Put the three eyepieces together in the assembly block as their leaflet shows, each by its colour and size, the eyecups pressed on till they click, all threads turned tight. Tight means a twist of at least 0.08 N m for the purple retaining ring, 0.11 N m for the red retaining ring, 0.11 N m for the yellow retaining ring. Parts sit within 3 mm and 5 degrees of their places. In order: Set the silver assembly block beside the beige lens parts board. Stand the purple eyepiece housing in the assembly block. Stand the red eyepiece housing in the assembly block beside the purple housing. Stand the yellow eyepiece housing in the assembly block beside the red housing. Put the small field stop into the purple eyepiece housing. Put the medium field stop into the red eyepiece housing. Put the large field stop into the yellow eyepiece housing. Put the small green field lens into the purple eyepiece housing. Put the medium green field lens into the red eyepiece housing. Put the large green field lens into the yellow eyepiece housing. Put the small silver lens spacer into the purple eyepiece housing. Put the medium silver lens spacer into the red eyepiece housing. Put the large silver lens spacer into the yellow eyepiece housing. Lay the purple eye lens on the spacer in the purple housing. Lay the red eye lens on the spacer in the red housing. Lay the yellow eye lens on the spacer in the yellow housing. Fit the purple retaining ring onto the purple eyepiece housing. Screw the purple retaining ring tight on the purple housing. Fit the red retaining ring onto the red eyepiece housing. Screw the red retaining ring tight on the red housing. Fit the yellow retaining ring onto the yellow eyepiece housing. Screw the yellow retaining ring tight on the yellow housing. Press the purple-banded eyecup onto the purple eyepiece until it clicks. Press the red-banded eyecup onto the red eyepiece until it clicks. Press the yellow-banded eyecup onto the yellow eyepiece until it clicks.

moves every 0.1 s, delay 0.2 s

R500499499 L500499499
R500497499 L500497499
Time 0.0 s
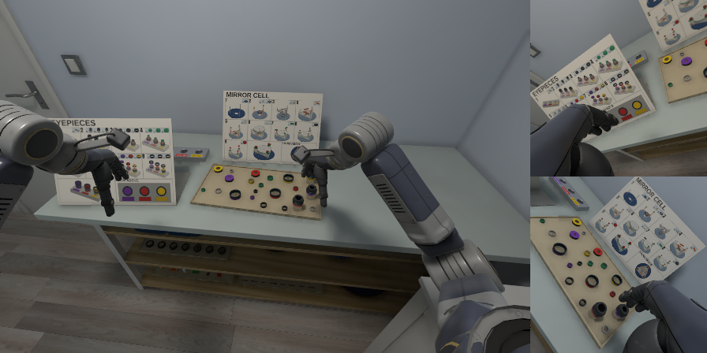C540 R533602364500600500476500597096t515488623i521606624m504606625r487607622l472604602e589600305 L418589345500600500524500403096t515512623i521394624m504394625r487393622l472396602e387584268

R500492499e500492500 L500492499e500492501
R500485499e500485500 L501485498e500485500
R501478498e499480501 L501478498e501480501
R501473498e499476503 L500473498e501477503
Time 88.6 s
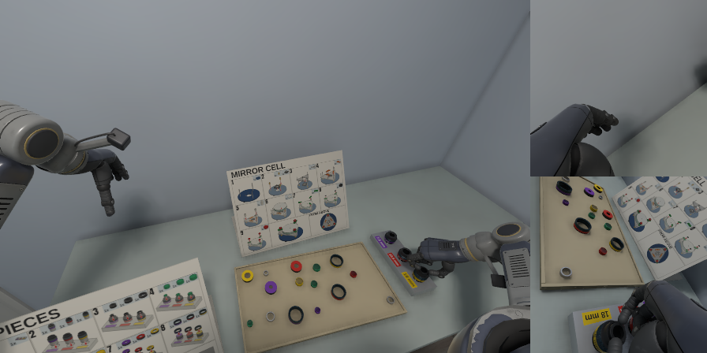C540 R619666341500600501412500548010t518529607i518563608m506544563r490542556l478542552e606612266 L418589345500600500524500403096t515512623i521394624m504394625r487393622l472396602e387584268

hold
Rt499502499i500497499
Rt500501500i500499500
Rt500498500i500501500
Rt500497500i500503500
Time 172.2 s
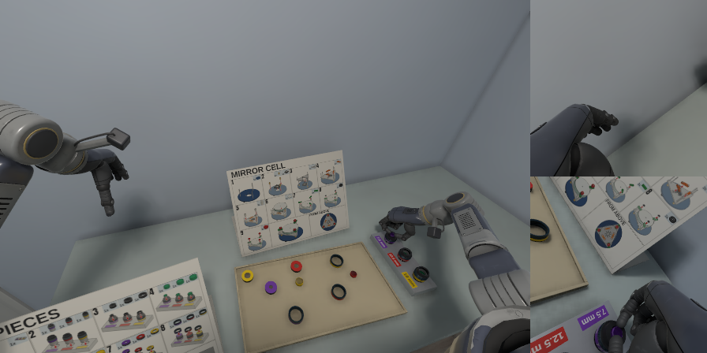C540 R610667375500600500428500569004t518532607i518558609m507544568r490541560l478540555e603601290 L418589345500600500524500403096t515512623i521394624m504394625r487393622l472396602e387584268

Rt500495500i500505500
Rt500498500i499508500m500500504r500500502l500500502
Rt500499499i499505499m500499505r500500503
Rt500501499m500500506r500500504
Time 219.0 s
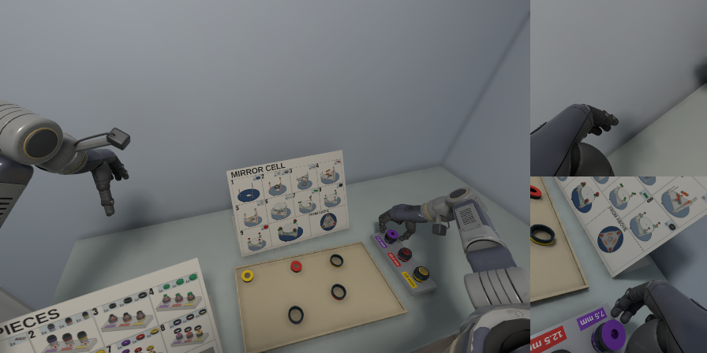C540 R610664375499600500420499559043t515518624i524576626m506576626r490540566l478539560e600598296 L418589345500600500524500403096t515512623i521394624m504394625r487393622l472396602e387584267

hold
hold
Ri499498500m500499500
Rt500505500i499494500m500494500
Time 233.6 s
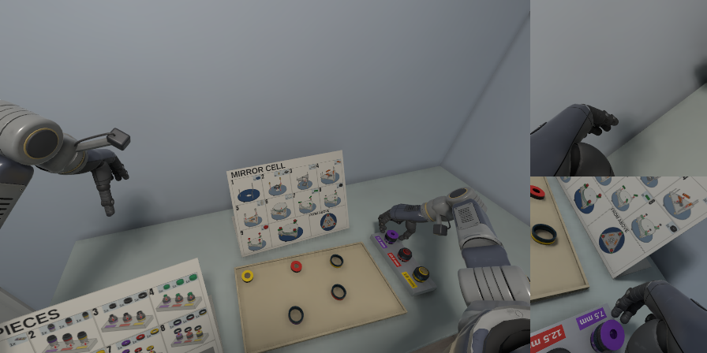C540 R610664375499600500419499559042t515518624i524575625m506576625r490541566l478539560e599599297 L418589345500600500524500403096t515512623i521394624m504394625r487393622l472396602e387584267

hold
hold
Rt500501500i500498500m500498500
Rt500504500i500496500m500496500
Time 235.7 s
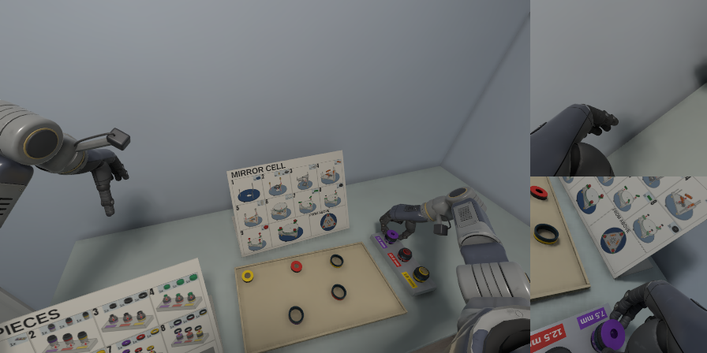C540 R611664375500600500428500569030t515522624i524568625m506566625r490540560l479540554e600604291 L418589345500600500524500403096t515512623i521394624m504394625r487393622l472396602e387584267

R499502498500537500500l500501498
R498501499500544500500i499492498r500501498e486532470
R498501499500545500500r500501498l500501499
R498501499501545500500
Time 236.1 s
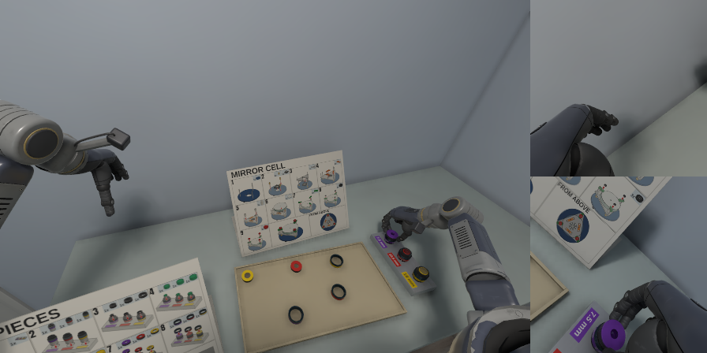C540 R610664375500600500474500597029t514522624i524568625m507566625r490541557l478541552e598616277 L418589345500600500524500403096t515512623i521394624m504394625r487393622l472396602e387584268

R498501499501545499500t503517496r500501499
R498501499500545500500
R498501499500547500500
R498501500500550500500
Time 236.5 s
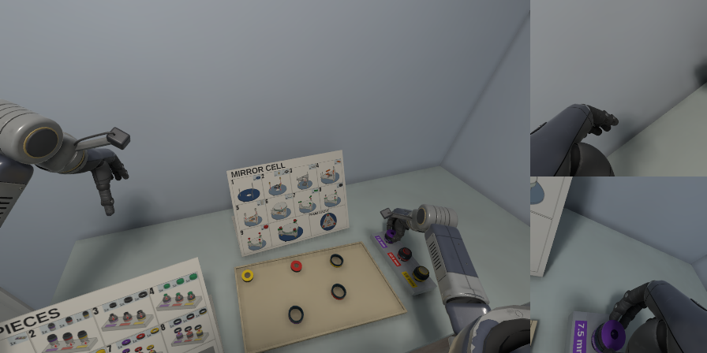C540 R611664375500600500540500592029t513522624i524567625m507566625r490542556l478542551e590624274 L418589345500600500524500403096t515512623i521394624m504394625r487393622l472396602e387584268

R498501500500552500500t504517496r499501500
R498501500500552499500e488487539
R498501500500553499500
R499500500500553500500
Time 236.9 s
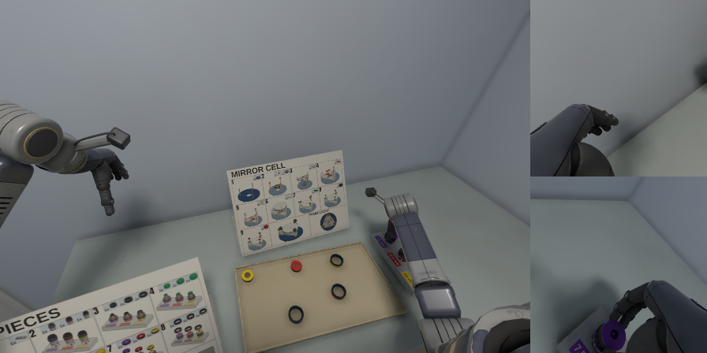C540 R611664375500600500592500538029t514522624i524567625m507566625r490543556l478542551e584623286 L418589345500600500524500403096t515512623i521394624m504394625r487393622l472396602e387584268

R499500501500547500500
R498500501500538499500
R499500501500533500500t505517496
R499500500500526500500
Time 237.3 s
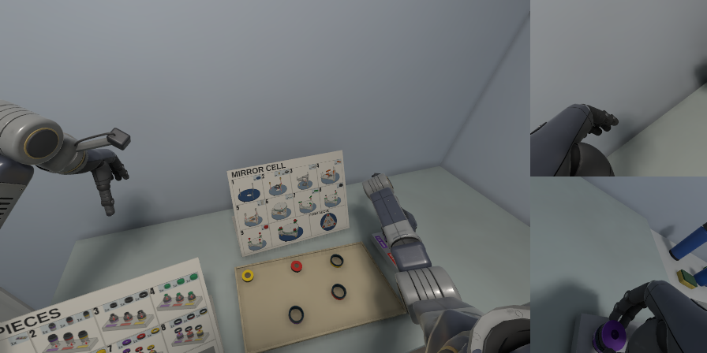C540 R611665375501600500596499470029t514522624i524567625m507567625r489543556l478542551e577612304 L418589345500600500524500403096t515512623i521394624m504394625r487393622l472396602e388584268

R498500500500513500500
hold
hold
Rt503513498i499493499m499493498
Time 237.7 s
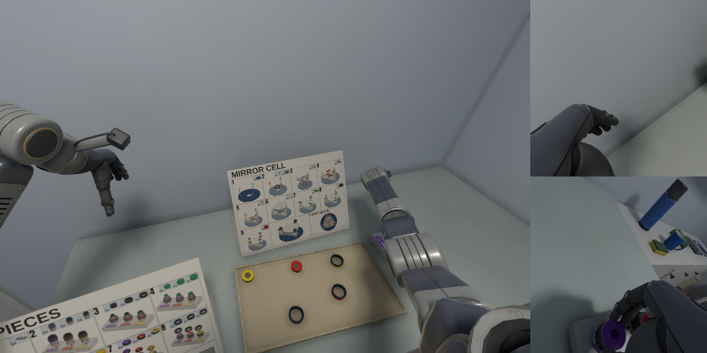C540 R611665375501600499586499449029t515523624i524568625m507567625r489543556l478542551e574603312 L418589345500600500524500403096t515512623i521394624m504394625r487393622l472396602e387584268

R499499501t501505499i500497499m500498499
R499498501t500499500i500501500m500501500
R500498501501498500500t500498500i500502500m501502500
R500498501501487500500t500497500i500503500m500503500
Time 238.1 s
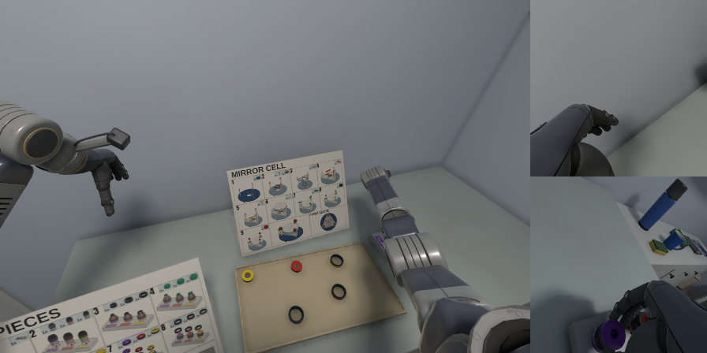C540 R610664375501600499586499449031t515522624i524569625m506568625r489543556l478542551e573603312 L418589345500600500524500403096t515512623i521394624m504394625r487393622l472396602e387584268

R500499500500475500500t500496500i500504500m500503500
R499499498500469500500i500505500m500506500r500500503l500500502e515527468
R499499498500462501500t500498500r501498506l501498505
R499500498500454501500r500499504l500499503
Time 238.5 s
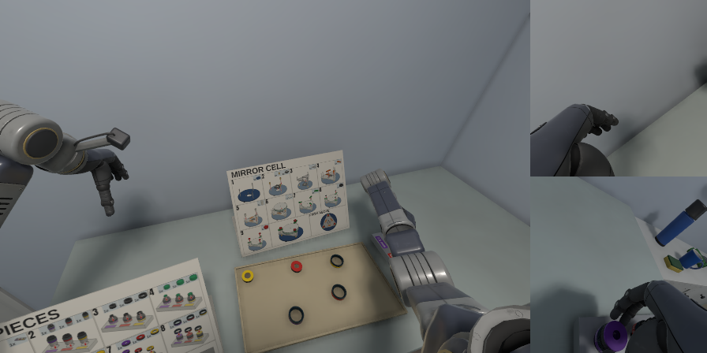C540 R611664375501600500598499478040t515518624i524573625m506573625r489543557l478542552e578613302 L418589345500600500524500403096t515512623i521394624m504394625r487393622l472396602e387584267

R500500498501449500500m500501500r500497504l501498505
R499499499501447500500r500499505e513518457
R499499499500448500500
R500499499500450500500r500500502l500500502
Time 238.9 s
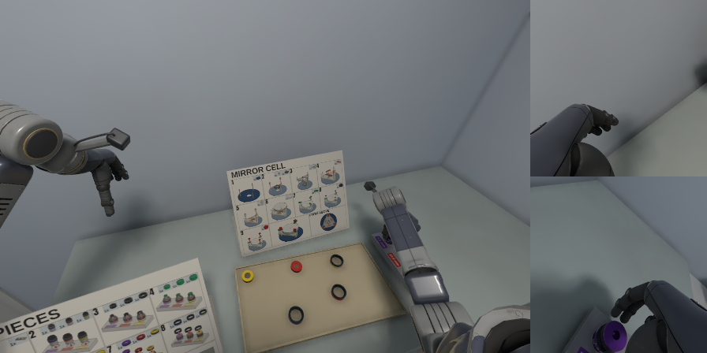C540 R610664375500600500586500550043t515518624i524575625m506576625r490540563l478539557e584624283 L418589345500600500524500403096t515512623i521394624m504394625r487393622l472396602e387584267

R500499499500451500500r500500501
R500499500501453501500e520492489
R501499500501455501500
R502499499500456500500
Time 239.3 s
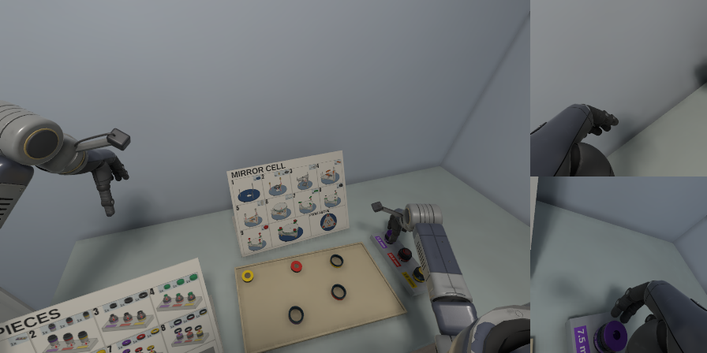C540 R610664375500600500530500596043t515518624i524575625m506576625r490540566l478539559e590624273 L418589345500600500524500403096t515512623i521394624m504394625r487393622l472396602e387584268

R501499499500456500500l501500500
R500499499500455501500
R500498499500456501500
R500497499500462501500
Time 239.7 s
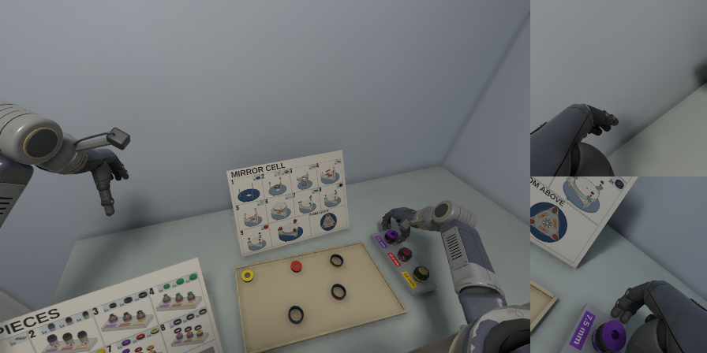C540 R610665375500600500464500593043t515518624i524575625m506576625r490540566l479539559e598615279 L418589345500600500524500403096t515512623i521394624m504394625r487393622l472396602e387584268

R499498499500468500500
R499499499501471500500
R499498499501480500500
hold
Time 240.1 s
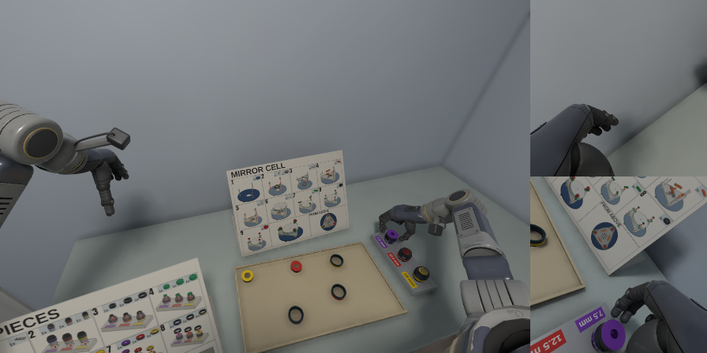C540 R610664375499600500422500563043t515518624i524575625m506576625r490540566l479539559e599602294 L418589345500600500524500403096t515512623i521394624m504394625r487393622l472396602e387584267

hold
hold
hold
hold
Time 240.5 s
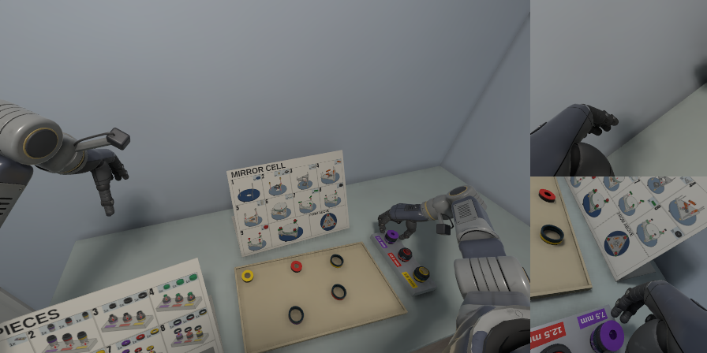C540 R610664375499600500418499558043t515518624i524575625m506576625r490540566l479539559e598599297 L418589345500600500524500403096t515512623i521394624m504394625r487393622l472396602e387584267

Rt500505501i500495500m500495500
hold
Ri500495500m500495500
Rt500505500i500495500m500495500
Rt500501500i500495500m500495500
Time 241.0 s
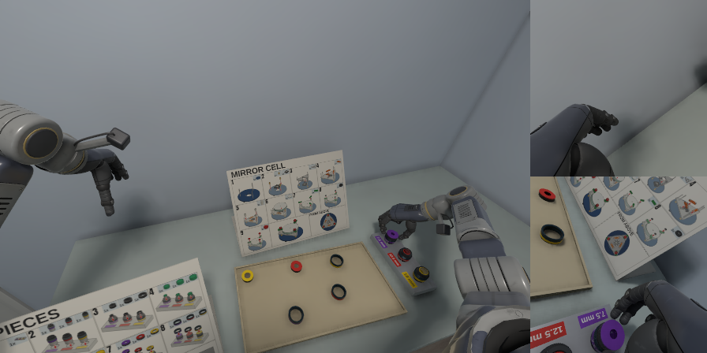C540 R610664375500600500418500558035t515521625i524571625m506572625r490540566l479539559e598599297 L418589345500600500524500403096t515512623i521394624m504394625r487393622l472396602e387584267

Ri499500500m500495500
Rm500495500
Rt501508498i499497499m500498499
Rt501514497i500493499m500496498r500500498l500500498
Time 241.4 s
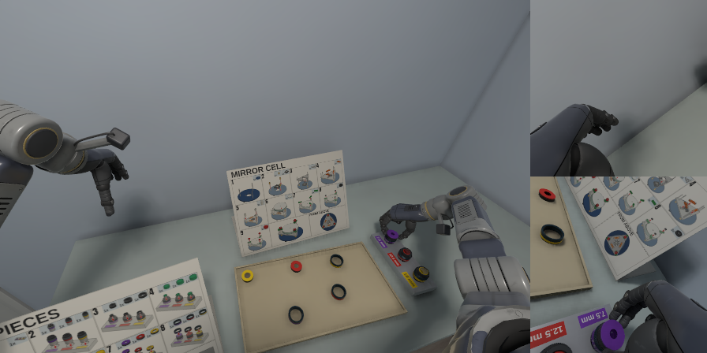C540 R610664375500600500418500558032t514521625i524569626m506567626r490540566l479539559e598599297 L418589345500600500524500403096t515512623i521394624m504394625r487393622l472396602e387584267

Ri500493499r500500497
Rt501514497i499492498m500495498l501500497
R499500498r500500497
R499501499500503500500r500500497l501501498
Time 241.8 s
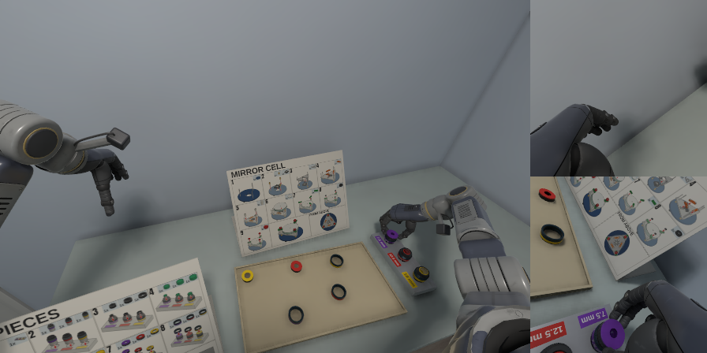C540 R610664375500600500418500558030t514523624i524569626m507567625r490540564l479539558e598599297 L418589345500600500524500403096t515512623i521394624m504394625r487393622l472396602e387584267

R499501499500514500500l500500498
R499501498500524500500t502515497m499494498r500500497l500500498
R499501498500527500500t503517496i499492498l500500498e503525467
R499501498500532500500t504519495i499491498m499493497r500501497l500501498
